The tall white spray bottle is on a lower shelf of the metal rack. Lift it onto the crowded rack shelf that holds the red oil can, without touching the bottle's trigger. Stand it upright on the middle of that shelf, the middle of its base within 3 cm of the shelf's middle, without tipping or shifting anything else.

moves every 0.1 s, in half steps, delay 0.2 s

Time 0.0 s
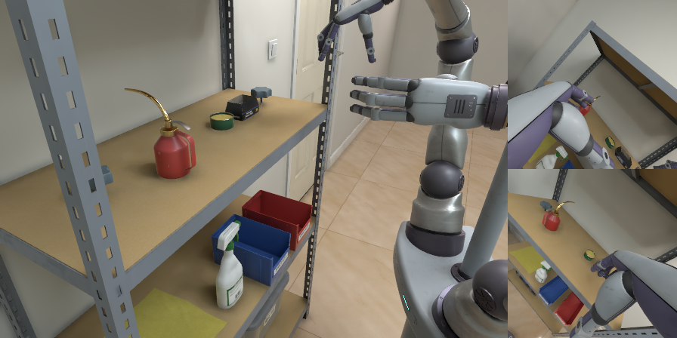C529 R559547487500600500403500525106t516488636i528615637m505616638r482616634 L558542403462513592593505538106t517512636i528385637m505384638r482384634

hold
Lt500502500i500497499m500499500
Lt500509497i501489495m500493497r500497499
Lt499517491i502479487m500488492r499492495
Lt502523485i503477482m500479486r498482488
Lt501520484i502482482m500480484r497476482
Lt502512489m500488489r498483486
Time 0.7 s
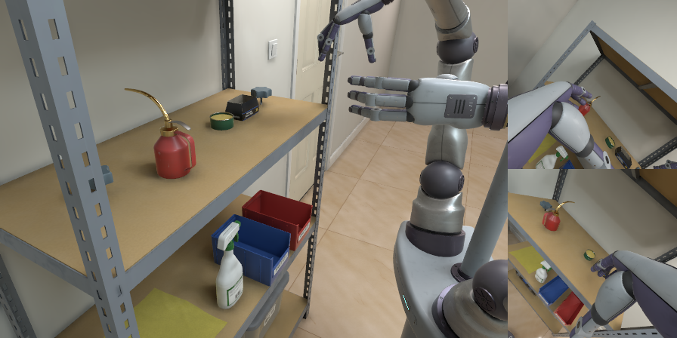C529 R559547487500600500403500525106t516488636i528615637m505616638r482616634 L558542403462513592593505538106t516525630i530369629m506375632r482378631

Lt499505494m500493492r499493492
Lt498501498m500495495r499495494
Lt499500499i500501501m500498499r500498498
L492510503498502494500t500496503i499506506m500508507r501507507
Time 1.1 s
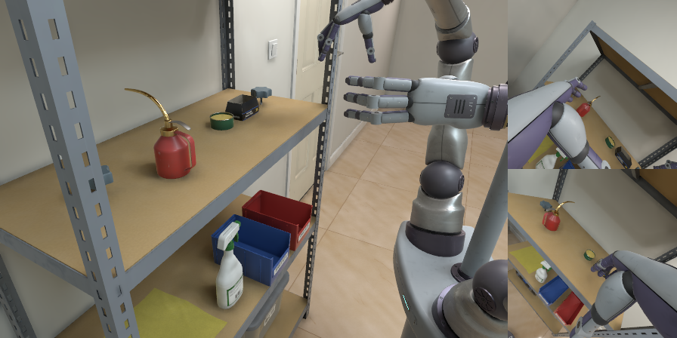C529 R559547487500600500403500525106t516488636i528615637m506616638r482616634 L558542403462513592593505538106t518541616i532356614m506357617r480358614

L482528508496504487500t500492508i499512511m500512511r501511511
L471548514494506481500t500489510i499512511m500511510r501511510
L462562519492508475500t500491507i499505504m500505504r501505504
L454574521493508473500t500497502i500504503m500503502r500503502
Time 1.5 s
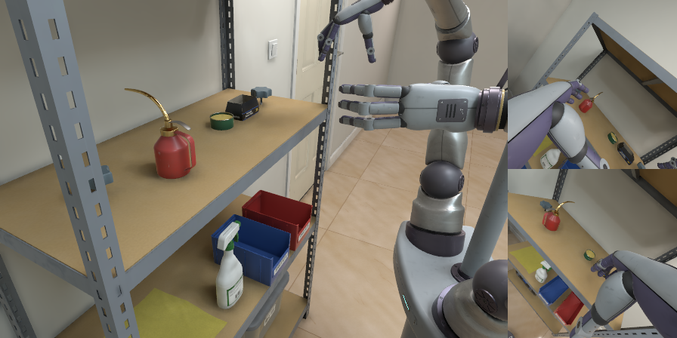C529 R559547487500600500403500525106t516488636i528615637m506616638r482616634 L556547404465517592594500535106t517535621i531364623m505365625r480365621

L451582523495508472500t500499501
L449586523497508472500t500499501
L449586523498508475500
L448590521499508477500t500497501i500503502m500502501
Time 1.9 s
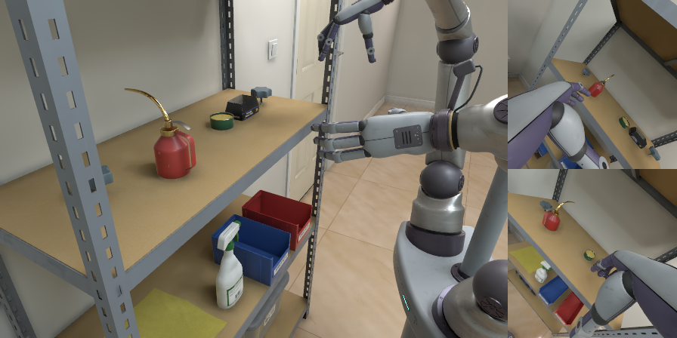C529 R559547487500600500403500525106t516488636i528615637m506616638r482616634 L546564409476527593594482529106t517529626i530370627m506369628r481369624

L448590521499506479500t500500499i500500501m500499500
L450590521503504482500t500498501i500502501m500501500
L452590520503502484500t500501499i500499499m500499499
L455584517502500487500
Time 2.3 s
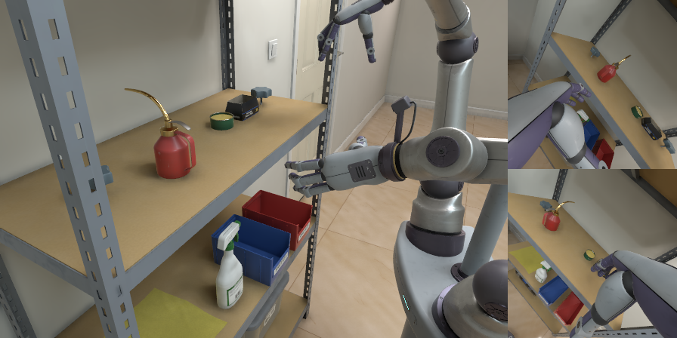C529 R559547487500600500403500525106t516488636i528615637m506616638r482616634 L535584414487530594591466524106t517527627i530371629m506370629r481369624

L461576515503500491500m500499500
L464572512502498493500
L461580515500494494500
L458588518500492494500
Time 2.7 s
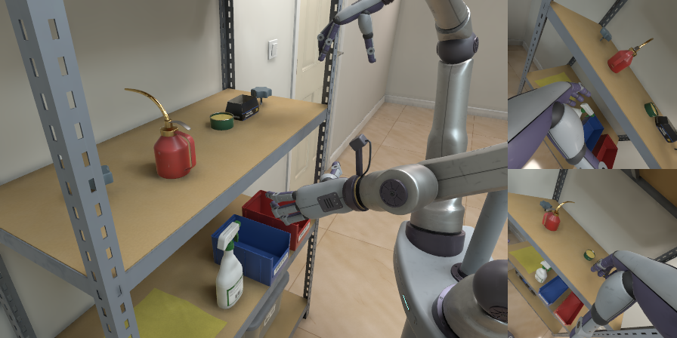C529 R559547487500600500403500525106t516488636i528615637m505616638r482616634 L526602419491528596588457521106t517527627i530370628m506369628r481369624

L458594520501492496500
L462594519499490498500
L465594520496486499500
L467594521494484500500
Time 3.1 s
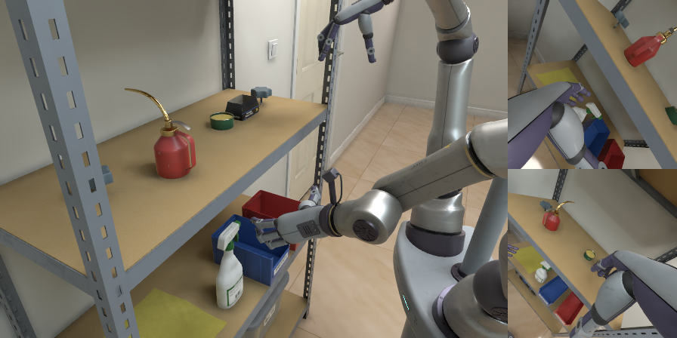C529 R559547487500600500403500525106t516488636i528615637m506616638r482616634 L517622423487528595585454525106t517527626i530370628m506369628r481369624

L468596523492482503500
L470594523489482504500
L474596523485480505500
L477596525484478508500
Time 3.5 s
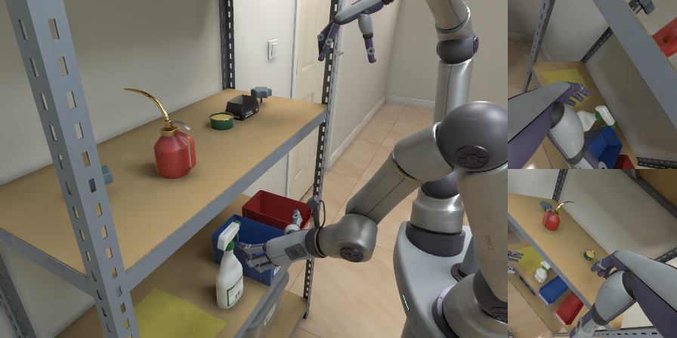C529 R559547487500600500403500525106t516488636i528615637m506616638r482616634 L509643428475532591582457537106t517527627i530370628m506369628r481369624

L477598526482476510500
L479594526480476511500
L483594525478474511500
L487592523479474513500
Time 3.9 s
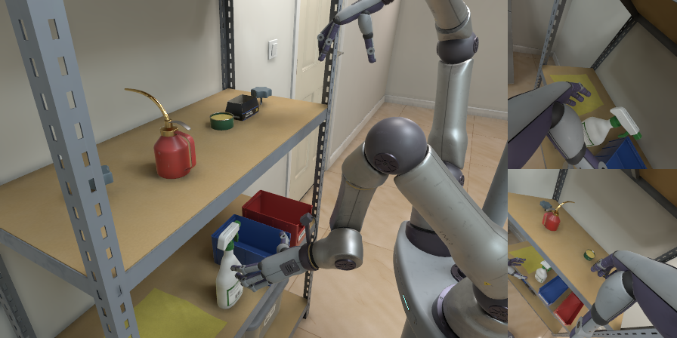C529 R559547487500600500403500525106t516488636i528615637m506616638r482616634 L503665433459541581577468556106t517527627i530370628m505369628r481369624

L491588524480476515500
L495580523480480515500
L498568520484482514500
L499554515487484513500
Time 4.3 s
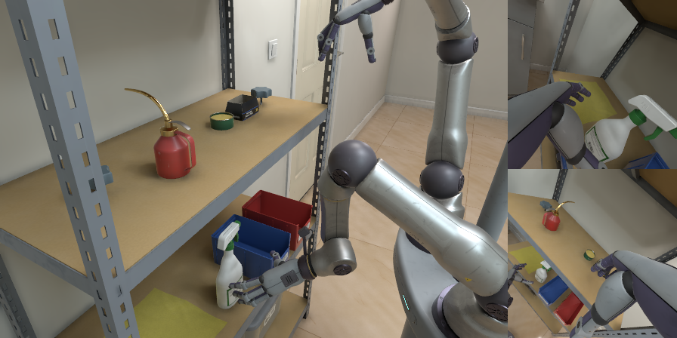C529 R559547487500600500403500525106t516488636i528615637m505616638r482616634 L500685437440547565567486572106t517527627i530370628m506369628r481369624

L501542510490488509500
L503534508494492506500
L501518504497496503500
L499504503
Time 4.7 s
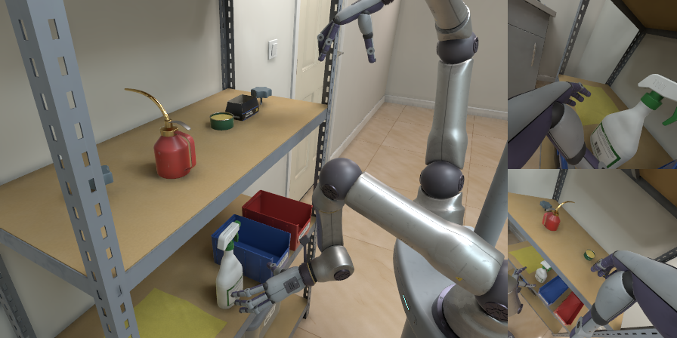C529 R559547487500600500403500525106t516488636i528615637m505616638r482616634 L499696439430547553560498580106t517527627i530370628m506369628r481369624

L500500500500500500500
L500500500
L499502503t500498502i500502502m500503502r500503502
L486510515500496500500t500495503i499504503m500505503r501505504
L473520526500494500500t500495503i499505503m500505503
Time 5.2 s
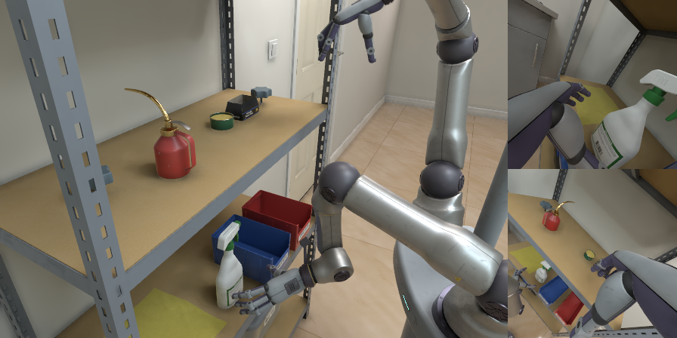C529 R559547487500600500403500525106t516488636i528615637m506616638r482616634 L499698440429547552559500581106t517527627i530370628m506369628r481369624

L459528537500492500500i499505503m500504503r500504503
L452534539500490500500
L453530537500492500500t500499501
L457526529500494500500i500499500
